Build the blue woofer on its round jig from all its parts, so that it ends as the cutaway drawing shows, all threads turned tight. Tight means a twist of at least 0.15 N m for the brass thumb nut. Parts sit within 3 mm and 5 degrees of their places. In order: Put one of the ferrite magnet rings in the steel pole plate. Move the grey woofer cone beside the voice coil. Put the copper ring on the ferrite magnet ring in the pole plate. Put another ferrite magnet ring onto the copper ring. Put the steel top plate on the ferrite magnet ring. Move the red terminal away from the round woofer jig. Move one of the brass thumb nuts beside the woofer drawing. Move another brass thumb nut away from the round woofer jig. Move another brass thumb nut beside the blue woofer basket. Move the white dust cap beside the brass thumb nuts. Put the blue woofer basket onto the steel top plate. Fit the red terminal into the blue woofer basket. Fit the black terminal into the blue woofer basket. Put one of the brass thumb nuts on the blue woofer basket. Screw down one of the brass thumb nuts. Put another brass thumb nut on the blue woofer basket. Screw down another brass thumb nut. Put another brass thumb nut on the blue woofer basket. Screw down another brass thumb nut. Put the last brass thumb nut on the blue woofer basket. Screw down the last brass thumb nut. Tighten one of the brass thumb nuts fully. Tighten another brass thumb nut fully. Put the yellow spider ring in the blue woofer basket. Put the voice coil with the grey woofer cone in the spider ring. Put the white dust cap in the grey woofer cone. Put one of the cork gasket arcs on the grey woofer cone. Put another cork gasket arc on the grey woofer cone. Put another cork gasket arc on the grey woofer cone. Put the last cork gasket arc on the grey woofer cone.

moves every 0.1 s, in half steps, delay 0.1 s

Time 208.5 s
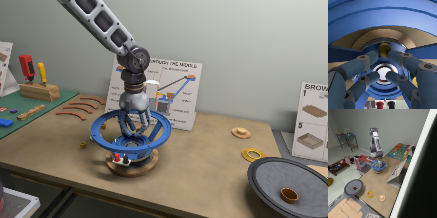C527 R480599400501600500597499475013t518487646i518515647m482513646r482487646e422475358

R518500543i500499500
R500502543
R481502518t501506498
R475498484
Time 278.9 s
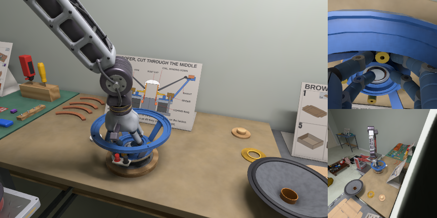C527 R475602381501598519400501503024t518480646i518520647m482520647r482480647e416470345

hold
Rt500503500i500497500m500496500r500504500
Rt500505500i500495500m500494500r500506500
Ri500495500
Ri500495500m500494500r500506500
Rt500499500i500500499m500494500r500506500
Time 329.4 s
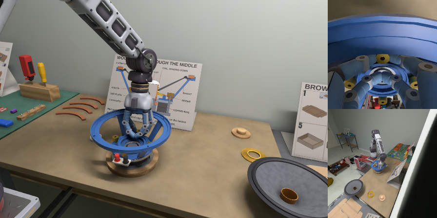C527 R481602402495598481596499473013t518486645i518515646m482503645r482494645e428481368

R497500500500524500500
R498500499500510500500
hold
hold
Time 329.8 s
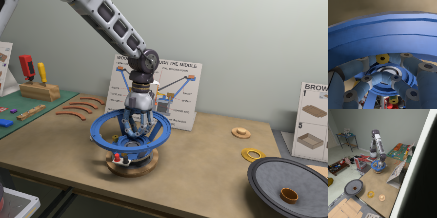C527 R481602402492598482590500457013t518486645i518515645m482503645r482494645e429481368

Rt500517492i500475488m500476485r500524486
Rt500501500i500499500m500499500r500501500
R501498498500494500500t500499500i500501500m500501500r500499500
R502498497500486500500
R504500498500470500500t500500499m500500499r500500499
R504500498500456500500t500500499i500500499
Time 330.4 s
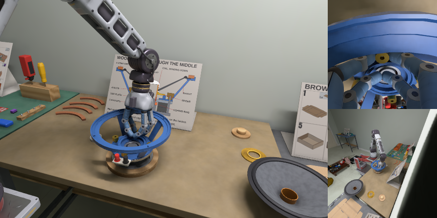C527 R481602402493598482592500461018t518483646i518517646m482506646r482492646e429481367

R506500499500450500500t500497500i500504500m500504500r500496500
R506500499500454500500t500494500i500505500m500508500r500492500
R504500501500472500500t500495501i500505501m500511501r500490501
R502500501500488500500t500498501i500502501m500511501
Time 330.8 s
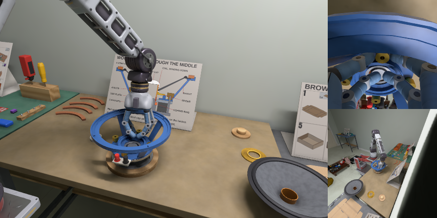C527 R482602402499598480600500492024t518480645i518520646m482509646r482488646e427481368

Ri500499501
Rt500502500m500504500r500498500
Rt500501500i500498500m500497500r500501500
Rt500504500i500496500m500494500r500504500
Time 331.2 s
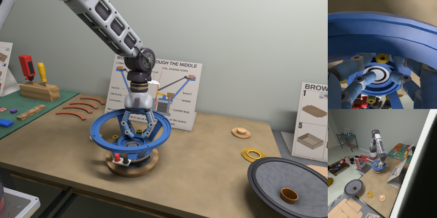C527 R482602402500598480600500498027t518478646i518522647m482519647r482481646e427481368

Rt500504501i500494500
Rt500504500m500494499r500504500
Rt500505500m500494500r500505500
Rt500506500i500499499m500495500
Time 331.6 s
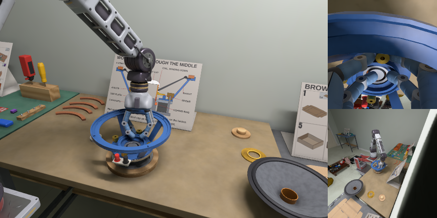C527 R483602402500598480600500497019t518482647i518518647m482513647r482485646e427481368

Rt501500500m500495500r500505500
Rt500499499m500495500r500505500
Rm500495500r500505500
Rr500505500
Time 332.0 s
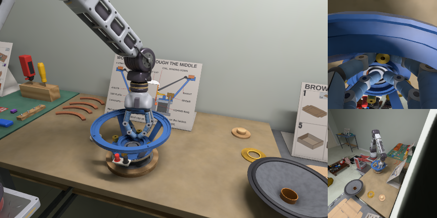C527 R482602402500598480600500497019t518483647i518518647m482507647r482490647e427481368

Rt500506498i500491497m500492496r500508497
Rt500519492i500472487m500474484r500525485
Rt500530483i500458473m500460468r500539469
Rt500533480i500455468m500457463r500542465
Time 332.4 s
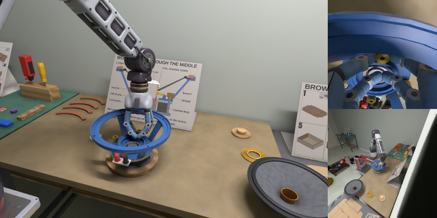C527 R483602402500598480600500497015t518485646i518516646m482504646r482494646e427481368

Ri500455468
hold
Rm500458464
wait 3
R500498500
hold
hold
R498496499500516500500
R496496499500532500500
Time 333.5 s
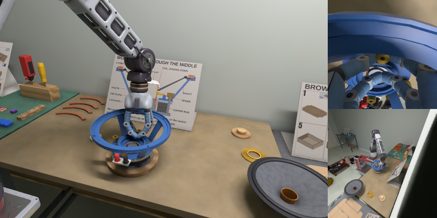C527 R482602402500598480600500498013t518486645i518516646m482504645r482495645e427481368

R496498499500538500500
R496498499500540500500
R496498499500540500500
R496498499500538500500
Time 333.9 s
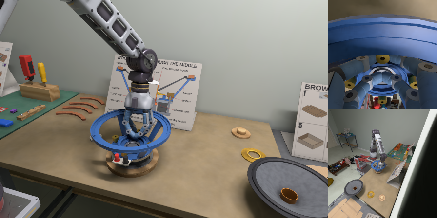C527 R481602402495598481596500473013t518486645i518516646m482504645r482495645e428481368

R499496502501524498500
Rt501529483i500459473m500461469r500538471
R502498501t501532480i500456469m500458464r500541466
hold
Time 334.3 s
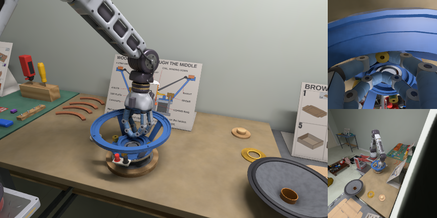C527 R481602402492598482590499457013t517486645i518515646m482504645r482495645e429481367

Rt501525486i500465479m500466475r500534476
Rt500509497i500487495m500487494r500513494
Rt500499500i500500501m500500501r500500501
R503496502500494500500i500501500m500501500r500499500
R503498500500486500500t500500499
R503498500500470500500t500500499i500500499m500500499r500500499
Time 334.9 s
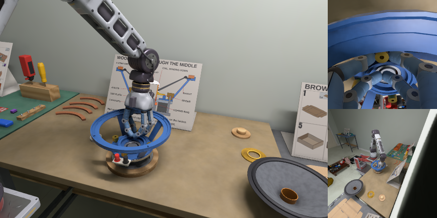C527 R481602402492598482591499460018t517483646i518517647m482506647r482492646e429481367

R506498499502456501500t500498499i500502499m500502499r500498499
R507500500502450501500t501495500i500505500m500506500r500493500
R506502499500454500500t501495501i500505500m500510500r500490501
R503502500500472500500i500503501m500511501r500491501
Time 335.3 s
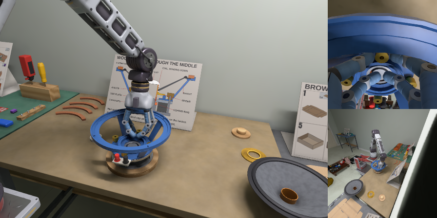C527 R482602402498598481599500489025t518480646i518520646m482510646r482488646e428481367

Rt500500501i500500501
R500500500500498500500t500501500i500498500m500505500r500497500
Rt500502500
Ri500498500m500498500r500502500
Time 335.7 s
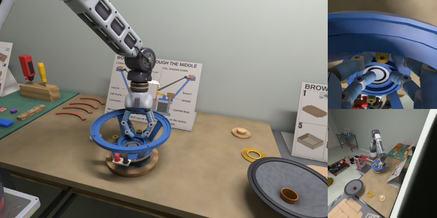C527 R483602402499598481600500497026t518479647i518521647m482519646r482481646e427481367

Rt500505500i500495500m500496500r500505500
Rm500496500
Rt500505500i500495500m500495500r500505500
Rt500505500i500499500m500495500r500505500
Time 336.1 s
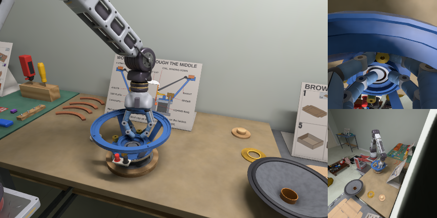C527 R483602402499598481600500497019t518483647i518518647m482516646r482485647e427481367

Rt500499500m500495500r500505500
Ri500500499m500495500r500505500
Rt500499499m500495500r500505500
Rm500495500r500505500
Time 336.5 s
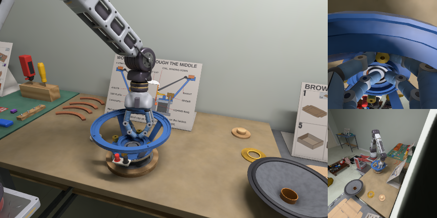C527 R483602402499598481600500497020t518483647i518518647m482510647r482491647e427480367

Rm500495500r500505500
Rt500513495i500482493m500484491r500517491
Rt500525488i500465481m500468478r500532477
Rt500533480i500455468m500458464r500542463
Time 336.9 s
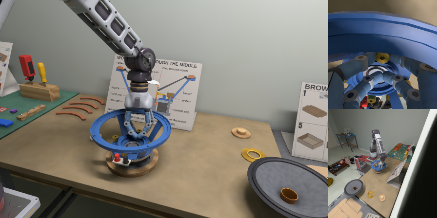C527 R483602402499598480600500497015t518485646i518516646m482506646r482495646e427481368

Ri500456469m500459466r500541465
Ri500456469m500459466
Rt500531481
hold
R500498500500502500500
R500498500500516500500
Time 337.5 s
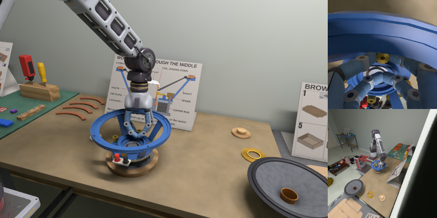C527 R482602402499598480600500497013t518486645i518516645m482505645r482496645e427481368

R497498500500530500500
R497498500500536500500
R496498499500538500500
R494498501500540500500
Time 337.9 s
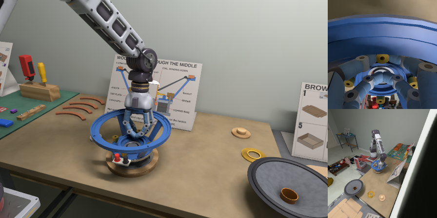C527 R482602402495598481597500477013t518486645i518515645m482505645r482496645e428481368

R496498499500538500500
R497498500500524500500
hold
hold
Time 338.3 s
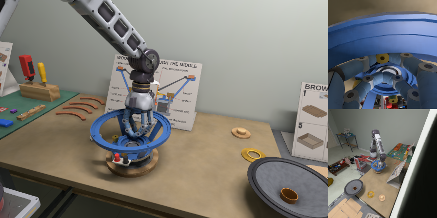C527 R481602402492598482590500457013t517486645i518515645m482505645r482496645e429481368

R500498497t501524487i500464480m500467477r500533477
Rt500509497i500487495m500487494r500513494
R500498497500496500500t500499500i500500501m500499500r500501500
R502498497500488500500i500501500m500501500r500500499
R504500498500472500500t500500499r500500499
R506500499500456500500t500500499i500500499m500500499r500500499
